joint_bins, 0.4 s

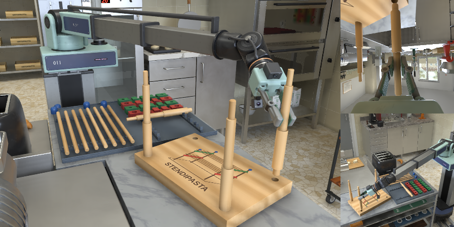R joints -21 89 284 284 -46 -45 -124, 1199 317 185, 83 -23 -50, 26 96 0, 16. Torso joints 701. Base. Camera 1680 -160 437, -86 37 -36, 40 92 0

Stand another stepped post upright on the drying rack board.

128 123 128 128 122 132 134 1 128 128 128 128
